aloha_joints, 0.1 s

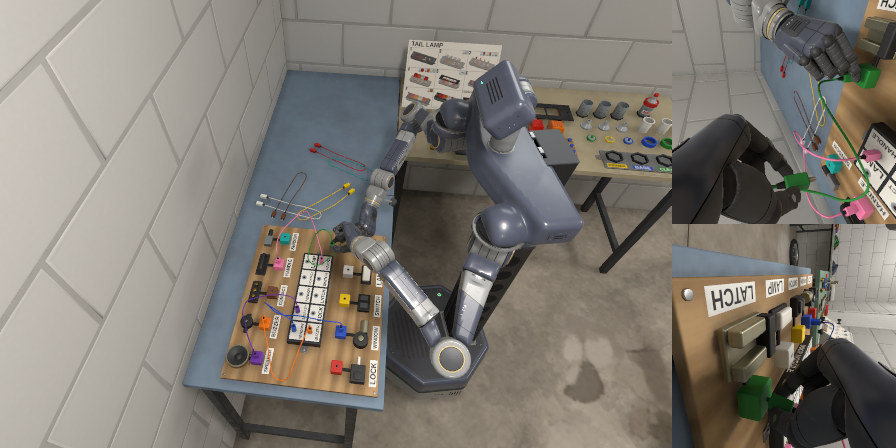R joints 80 60 -129 116 54 -15 -70, 394 -88 57, 72 15 -67, -18 98 3, 0, tips 16 37 124, 15 60 126, 7 45 62, -10 43 56, -22 42 51. L joints 54 63 -84 115 76 -48 -72, 468 38 212, 71 -24 -66, 31 95 -1, 3, tips 15 -34 124, 16 -59 126, 7 -45 63, -10 -43 56, -22 -41 51. Torso joints 649. Base. Camera 530 793 1289, -5 -61 -79, -100 9 0
[0.948, 1.091, -1.462, 2.004, 1.319, -0.846, -1.251, 0.03, 0.015, -0.034, 0.124, 0.016, -0.059, 0.126, 0.007, -0.045, 0.063, -0.010, -0.043, 0.056, -0.022, -0.041, 0.051, 1.393, 1.054, -2.253, 2.029, 0.934, -0.268, -1.218, 0.00, 0.016, 0.037, 0.124, 0.015, 0.060, 0.126, 0.007, 0.045, 0.062, -0.010, 0.043, 0.056, -0.022, 0.042, 0.051, 0.649, 0.000, 0.000, 0.000]

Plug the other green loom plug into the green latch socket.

[0.945, 1.093, -1.461, 2.004, 1.318, -0.847, -1.248, 0.00, 0.015, -0.043, 0.122, 0.017, -0.051, 0.123, 0.007, -0.045, 0.063, -0.010, -0.043, 0.056, -0.021, -0.041, 0.052, 1.390, 1.059, -2.255, 2.016, 0.936, -0.271, -1.220, 0.00, 0.017, 0.060, 0.114, 0.021, 0.032, 0.113, 0.007, 0.045, 0.063, -0.010, 0.043, 0.056, -0.022, 0.042, 0.051, 0.648, 0.000, 0.000, 0.000]
